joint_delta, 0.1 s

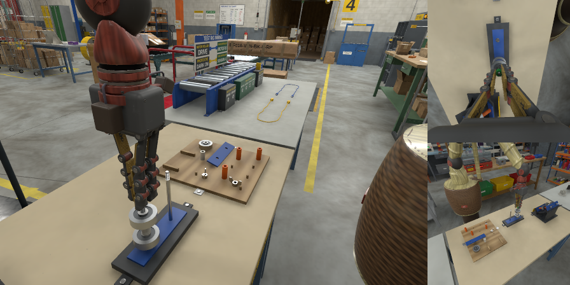R joints -49 28 27 81 0 43 -62, 451 479 142, 1 1 -100, -94 -34 -1, 14. Torso joints 329. Base. Camera 145 611 396, 63 -63 -45, -70 -72 3

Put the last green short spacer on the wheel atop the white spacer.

R500517505492500489500513 B500500500
